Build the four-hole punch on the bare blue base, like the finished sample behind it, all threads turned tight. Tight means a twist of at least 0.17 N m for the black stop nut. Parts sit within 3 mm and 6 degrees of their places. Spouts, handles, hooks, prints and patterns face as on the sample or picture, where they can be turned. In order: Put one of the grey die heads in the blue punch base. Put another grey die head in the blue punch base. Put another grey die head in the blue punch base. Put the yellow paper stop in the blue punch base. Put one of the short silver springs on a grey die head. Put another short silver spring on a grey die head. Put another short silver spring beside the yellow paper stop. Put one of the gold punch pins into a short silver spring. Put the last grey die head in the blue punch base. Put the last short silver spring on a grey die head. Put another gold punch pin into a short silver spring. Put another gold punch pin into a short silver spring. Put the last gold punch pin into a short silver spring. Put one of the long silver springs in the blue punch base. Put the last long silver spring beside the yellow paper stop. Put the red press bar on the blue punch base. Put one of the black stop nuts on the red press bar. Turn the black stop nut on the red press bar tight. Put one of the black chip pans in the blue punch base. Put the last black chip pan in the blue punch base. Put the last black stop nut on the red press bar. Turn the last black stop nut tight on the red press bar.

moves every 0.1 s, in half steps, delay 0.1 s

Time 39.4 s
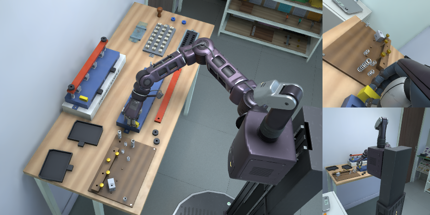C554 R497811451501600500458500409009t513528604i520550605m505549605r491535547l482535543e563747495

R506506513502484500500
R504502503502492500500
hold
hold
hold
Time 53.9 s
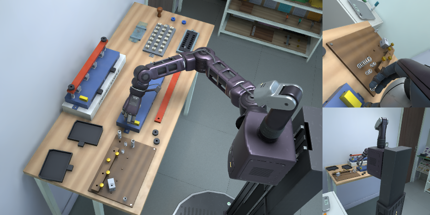C554 R493808447487599501480498402022t512522604i520557606m506557605r491534555l482533550e560759492

R482508407501464504500e441510453
R484512410501466504500e444514449
R484514420501472504500
R489512439501480504500
R495508462500488502500
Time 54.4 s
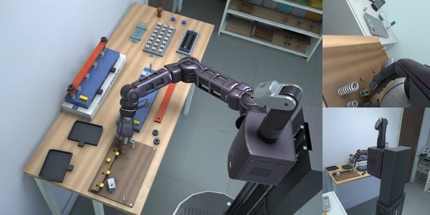C554 R488811424484599498509500400022t512522604i520557606m506557605r491534555l482533550e547762480

R499502482
R501500494
hold
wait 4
R504500499
hold
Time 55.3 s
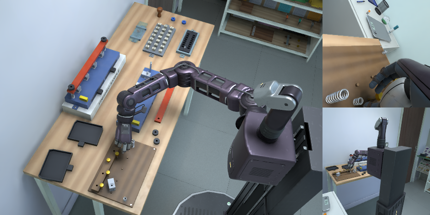C554 R488812421483599497513500401022t512522604i520557606m506557605r491534555l482533550e546762478

hold
R500498498
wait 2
R500508498
R498520498
R494532497502498500500
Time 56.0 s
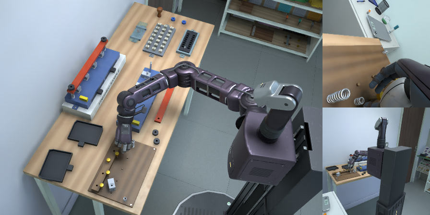C554 R487814421483599497513500401022t512522604i520557606m506557605r491534555l482533550e546764478

R493540495
R494536497
R498526498
R500512498
R500504498
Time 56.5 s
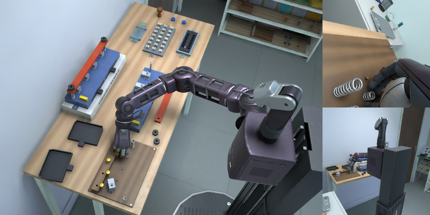C554 R486821421483599498514500401022t512522604i520557606m506557605r491534555l482533550e545768475

hold
hold
Rt500503500i500496500m500496500
Rt500505500i500494500m500495500
Ri500494500m500495500
Rt500504500i500494500m500495500
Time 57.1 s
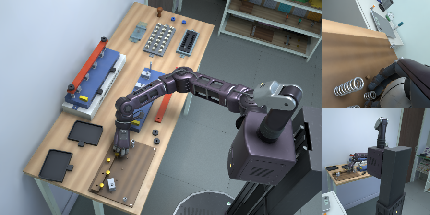C554 R486821421483599498514500401014t512526604i520552606m506552605r491534555l482533550e545768475

Rt500504500i500494500m500495500
Rt500504500i500494500m500495500
Rt501500500i500497500m500495500
Ri499499499m500494500
Rt501505499i499496499m500499499
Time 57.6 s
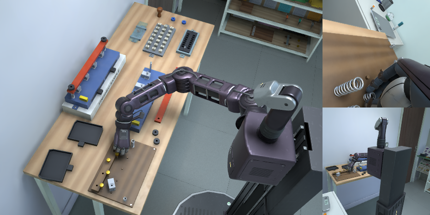C554 R486821421483599498514500401007t512526605i520547606m506546606r491534555l482533550e545768475

Rt501511497i499494498m499499498r500500499l500500499
R502498498t500513496m499499498r500500497l501500498
R502484498i498494498m500497499
R502466498t501510497m500496498l501500498
R505450517496506499500t502509498i498493498r500500498l500500498e512472524
